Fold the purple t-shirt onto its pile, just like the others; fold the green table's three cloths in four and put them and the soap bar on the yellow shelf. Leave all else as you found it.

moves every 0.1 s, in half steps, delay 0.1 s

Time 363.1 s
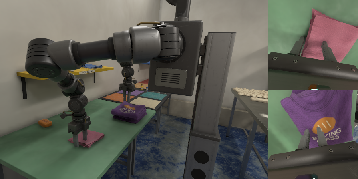C513 R490588531500600500588500452022e513487577 L437614428502600505539494592052e427507376

hold
L502506502500500500492
L504506504502500498500
L503506506
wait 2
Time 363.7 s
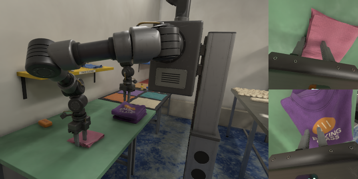C513 R490588531500600500588500452022e513487577 L437614428502600506539494592045e427507376

hold
hold
L503506506502500498490
L505506509504500498500
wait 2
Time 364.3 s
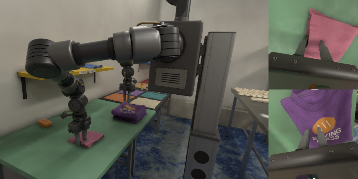C513 R490588530500600500588500452022e513487577 L437614429502600507539493592036e427508376

L502506504
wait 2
L505506509506500499490
L505506513508500497500
hold
L503506510
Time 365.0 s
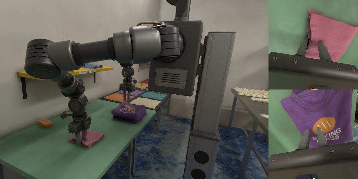C513 R490588530500600500588500452022e513487577 L437614429503600509539491592028e427508375

L503506508504500498497
hold
hold
hold
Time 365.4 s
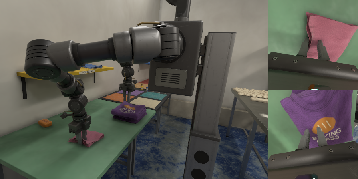C513 R490588531500600500588500452022e513487577 L438614430504599510539489592026e427508374

hold
hold
L503506508504500498490
L505506513506500497500
hold
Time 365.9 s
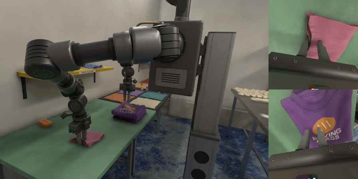C513 R490588531500600500588500452022e513487577 L438614430504599511539489592026e427508374

hold
L504506504
hold
L502506500500500500497
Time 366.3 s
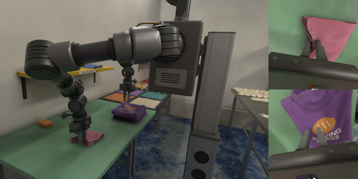C513 R490588531500600500588500452022e513487577 L438614432505599513538486591017e427508374

L502506500500500500508
hold
hold
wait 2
L500500500
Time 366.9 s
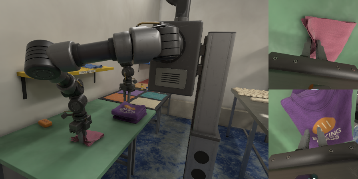C513 R490588531500600500588500452022e513487577 L438614432505599513538486591015e427509374

hold
hold
hold
hold
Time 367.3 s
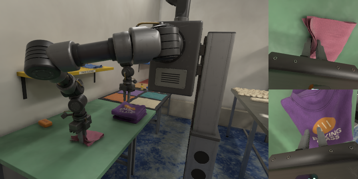C513 R489588531500600500588500452022e513487577 L438614432505599513538486591015e427508374

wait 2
L502504504500500500493
L503506506500500500493
L503506506500500498493
L502506502500500498495
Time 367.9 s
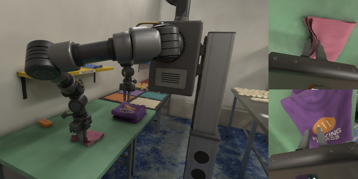C513 R490588531500600500588500452022e513487577 L438614433505599513538486591010e427509375

hold
hold
hold
hold
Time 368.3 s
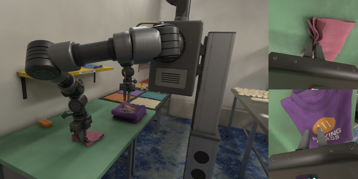C513 R490588531500600500588500452022e513487577 L439614433506599513538486591006e427509375

L500492504498500502500
L501474508496500504500
L506456519496500504500
L510444525494500503500
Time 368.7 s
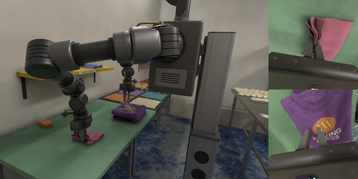C513 R489588531500600500588500452022e513487577 L439612433505599512538487591004e427507376

L513442531493500505500
L514446538495500506490
L514446540495500506500
L516448538495500506500
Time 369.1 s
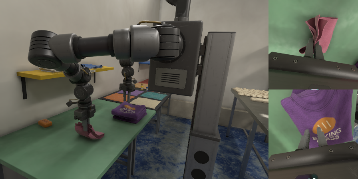C513 R490588531500600500588500452022e513487577 L441600440501600508539492592004e426500384

L514446538495500508500e503454555
L514444538497500508500e505450555
L512444537497500508500
L511446535497500508500
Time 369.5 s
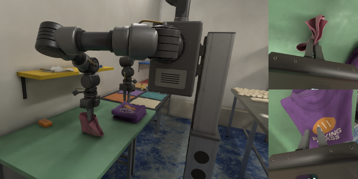C513 R489588531500600500588500452022e513487577 L444589448496600505539496592004e426491395

L509456527497500506500
L506468521498500504500
L503482510
hold
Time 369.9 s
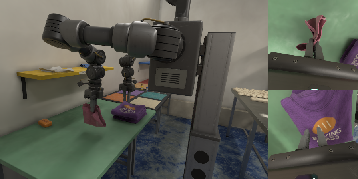C513 R490588531500600500588500452022e513487577 L446580454492600504539500592004e428483402

hold
hold
hold
hold
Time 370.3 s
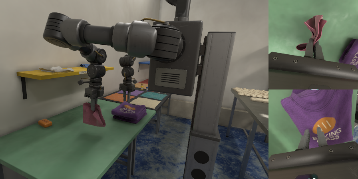C513 R489588531500600500588500452022e513487577 L446579454492600503539500592004e429483403

hold
hold
hold
hold
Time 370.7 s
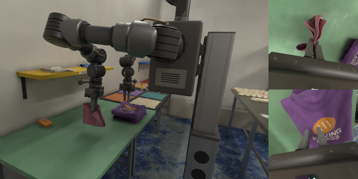C513 R489588531500600500588500452022e513487577 L446579454492600503539500592004e429483403

hold
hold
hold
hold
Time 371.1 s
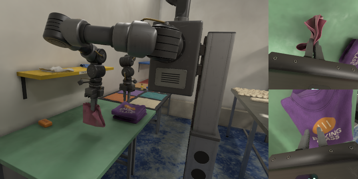C513 R489588531500600500588500452022e513487577 L446579454492600503539500592004e429483403

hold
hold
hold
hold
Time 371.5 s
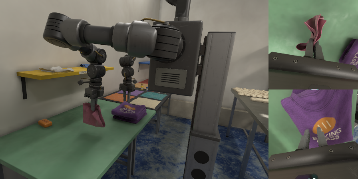C513 R489588531500600500588500452022e513487577 L446579454492600504539500592004e429483403

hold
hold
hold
L498478504500508504500
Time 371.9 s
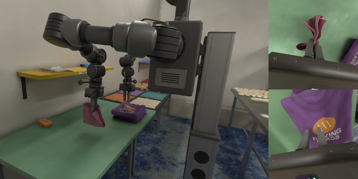C513 R489588531500600500588500452022e513487577 L446579454492600504539500592004e429483403

L493454507499516508500
L487430513497526510500
L485418515497532512500e519416512
L478408516497534514500e527396511
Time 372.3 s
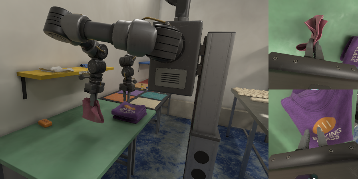C513 R489588531500600500588500452022e513487577 L444571456488599504548502587004e430476404

L477408514497534514500e528404503
L475414512495534514500
L475422510493534513500
L473428509491534513500e530436503
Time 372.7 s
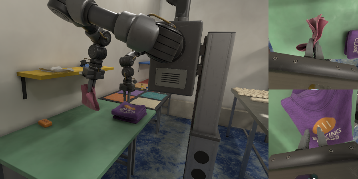C513 R490588531500600500588500452022e513487577 L440552459479598505568510573004e435457405

L471430511491534513500e540424506
L469428513490532515500e540428502
L469426513490534515500e534442497
L469428511491534513500e529454495
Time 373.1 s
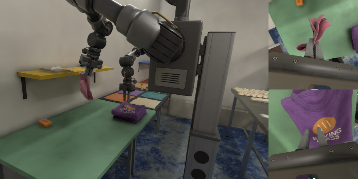C513 R489588531500600500588500452022e513487577 L434537461471596505581522554004e442442405

L467430511491532513500
L465428513489532515500
L464428515487532515500
L460424514485532515500
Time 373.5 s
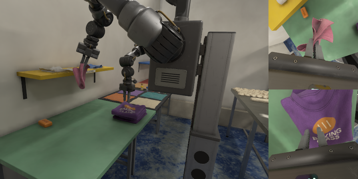C513 R489588531500600500588500452022e513487577 L427522463463593505589534531004e448433404

L459424512485530515500
L457426510485530515500
L457432510485530515500
L463442508487526511500
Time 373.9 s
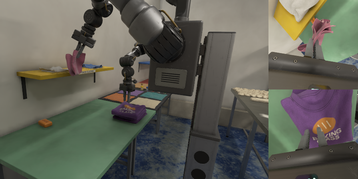C513 R490588531500600500588500452022e513487577 L419507466455589504589545507004e454426405

L473458507489518509500
L486480503
L494492501498504502500
hold
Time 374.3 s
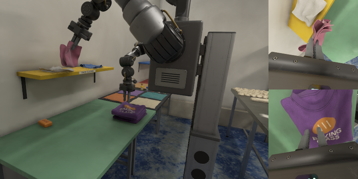C513 R490588531500600500588500452022e513487577 L413498467450587504586550491004e458423406

L500500498
hold
L502500500
hold
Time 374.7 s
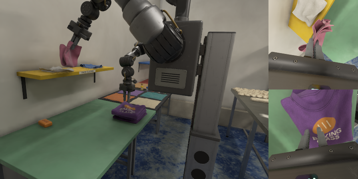C513 R489588531500600500588500452022e513487577 L412498467450587504586550491004e458423406

hold
hold
B501500498
B504500488
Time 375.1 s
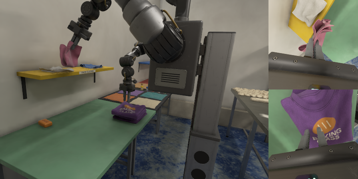C513 R489588531500600500588500452022e513487577 L413498467450587504586550491004e458423406

B510500471
L499502506 B516499453
R501502506 L499502510 B521499441
B523499436
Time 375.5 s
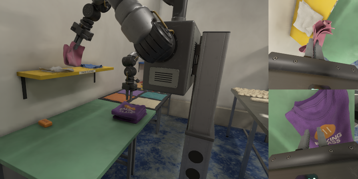C513 R495588539500600501582501443022e521487582 L412497484451587510585550482004e452423415

B522499437
B520499440
B516499453
B511499469
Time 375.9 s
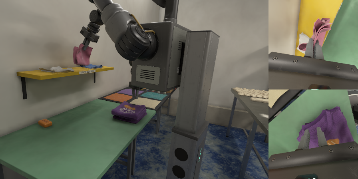C513 R507588554500600500571500429022e541487591 L416498515454587518580550467004e443423441

R498500498 B505500487
L497500494
hold
R498498496
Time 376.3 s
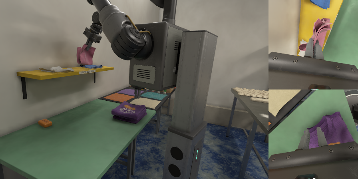C513 R510588557500600500568500427022e547487593 L417498521454587520579550464004e441423449

hold
hold
R502500502 L502500502
hold
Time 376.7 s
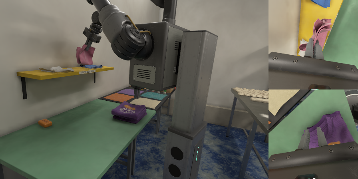C513 R510588557500600500568500427022e547487593 L417498521454587520579550464004e440423448

R500498498
hold
hold
hold
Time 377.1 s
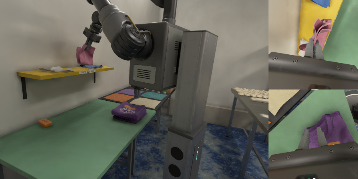C513 R510588556500600501568500427022e547487593 L417498521454587520579550464004e440423448

hold
hold
hold
hold
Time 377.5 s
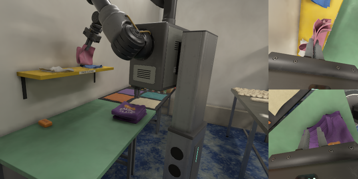C513 R510588557500600500568500427022e547487593 L417498521454587520579550464004e440423448

hold
hold
hold
L487500505
L473500511500500502500
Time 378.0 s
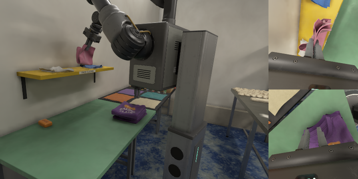C513 R510588557500600500568500427022e547487593 L417498521454587520579550464004e440423448

L458502518502500502500
L450502521502500504500
L446504523
L446506523502500504500
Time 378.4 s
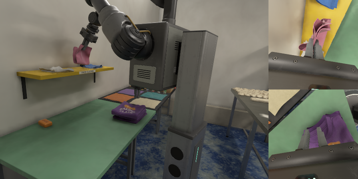C513 R510588557500600500568500427022e547487593 L409498524453586520578551464004e439426450

L446506523504498504500
L446508523504498504500
L446512523501500506500
L450518521501502506500
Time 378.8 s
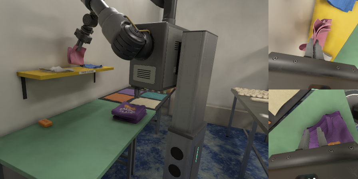C513 R510588557500600500568500427022e547487593 L398499529451585521578553466004e437430454

L458524520503500506500
L466532515503500506500
L487542505503500506500
L511546495503500506500
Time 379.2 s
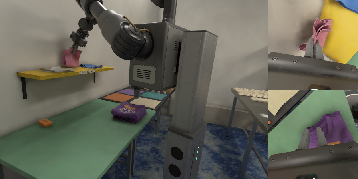C513 R510588557500600500568500427022e547487593 L389505533447582522575557467004e435436458

L530542485503500506500
L540534482503500506500
L542534482501500506500
L540534482501500506500e488512499
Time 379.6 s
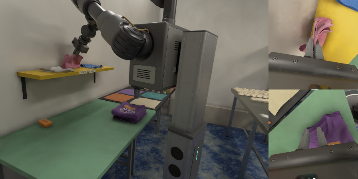C513 R510588557500600500568500427022e547487593 L393513531444579524572561468004e432438457

L531530487502502504500e488516501
L521522490502500502500e494510501
L511512493
hold
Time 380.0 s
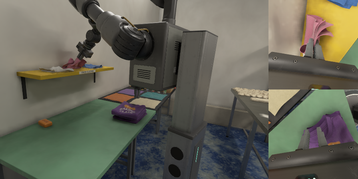C513 R510588557500600500568500427022e547487593 L400519528441577525570564469004e431440457

hold
L502500500
hold
L500500500
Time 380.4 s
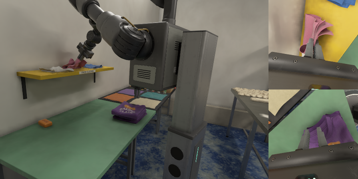C513 R510588557500600500568500427022e547487593 L400520528441577525570564469004e431440457

hold
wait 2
L504502498502500504500
L511508495501500506500
L517512492503500508500
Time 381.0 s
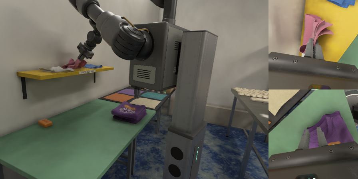C513 R510588557500600500568500427022e547487593 L401520527440576525569565469004e431440457

L521514492503500508500
L521518492505500511500
L517520492503500510500
L513518495503500508500
